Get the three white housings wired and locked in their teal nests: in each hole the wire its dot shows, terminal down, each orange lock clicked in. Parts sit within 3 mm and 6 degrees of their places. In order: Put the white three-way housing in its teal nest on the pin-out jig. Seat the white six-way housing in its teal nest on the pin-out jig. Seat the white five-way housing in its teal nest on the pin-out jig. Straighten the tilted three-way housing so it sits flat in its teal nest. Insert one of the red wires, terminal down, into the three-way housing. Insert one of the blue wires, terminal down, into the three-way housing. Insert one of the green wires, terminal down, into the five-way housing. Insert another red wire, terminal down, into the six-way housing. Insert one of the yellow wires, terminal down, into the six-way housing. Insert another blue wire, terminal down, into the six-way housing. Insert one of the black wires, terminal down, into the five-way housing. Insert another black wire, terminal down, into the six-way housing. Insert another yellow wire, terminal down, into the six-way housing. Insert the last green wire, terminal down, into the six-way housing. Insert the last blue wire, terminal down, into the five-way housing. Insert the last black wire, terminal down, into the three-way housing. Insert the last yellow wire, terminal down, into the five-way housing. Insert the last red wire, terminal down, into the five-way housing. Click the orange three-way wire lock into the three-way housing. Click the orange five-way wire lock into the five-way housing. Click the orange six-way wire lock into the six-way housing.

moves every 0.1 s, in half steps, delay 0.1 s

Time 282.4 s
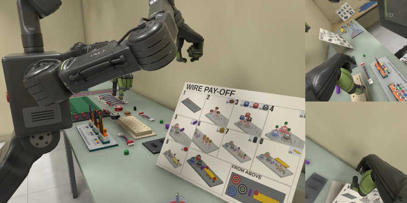C515 R534529476500600500591501542007t517531607i518562608m507544574r490540566l479539560e503508395 L463561522488599494455500590051t515498624i515408626m506457574r490460566l478461559e403520597

L506488515501502497500
hold
hold
hold
hold
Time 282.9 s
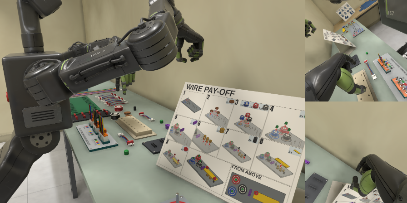C515 R534529476500600499591501542007t517531607i518562608m507544574r490540566l479539560e503508395 L465559525490599494456501590051t515498624i515408626m506457574r490460566l478461559e402520597

hold
L498498501
hold
hold
hold
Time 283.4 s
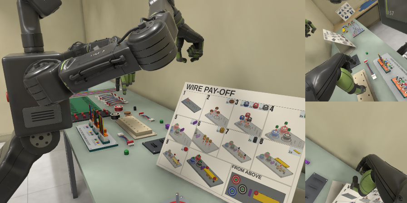C515 R534529476500600499591501542007t517531607i518562608m507544574r490540566l479539560e503508395 L465559526490599494456501590051t515498624i515408626m506457574r490460566l478461559e402520597

hold
hold
hold
hold
hold
L499498498
done
